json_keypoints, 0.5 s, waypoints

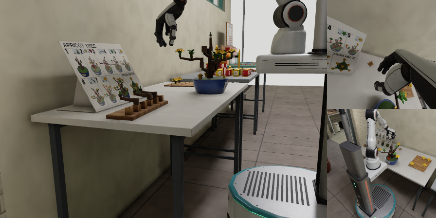R 616 151 1007, -1 -2 -100, 90 -44 0, 40, tips 22 36 176, 33 97 178, 9 96 178, -14 57 94, -30 55 85. Base. Camera 70 1471 945, 39 -90 -19, -92 -39 -2
{"arm": {"points": [617.4, 152.9, 1126.9, 589.2, 163.6, 1007.0, 642.8, 137.5, 1006.8], "thumb": [21.6, 35.5, 176.2], "index": [33.4, 96.5, 177.9], "middle": [8.7, 96.4, 177.6], "ring": [-14.1, 57.3, 94.4], "little": [-29.9, 55.4, 85.0]}, "base": [0.0, 0.0, 0.000]}

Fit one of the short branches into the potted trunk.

{"arm": {"points": [597.5, 305.3, 1120.1, 568.9, 294.1, 1000.7, 625.3, 301.9, 1000.0], "thumb": [21.1, 37.2, 176.5], "index": [33.9, 95.4, 178.4], "middle": [8.7, 95.9, 178.0], "ring": [-14.1, 57.3, 93.4], "little": [-29.9, 55.4, 84.0]}}
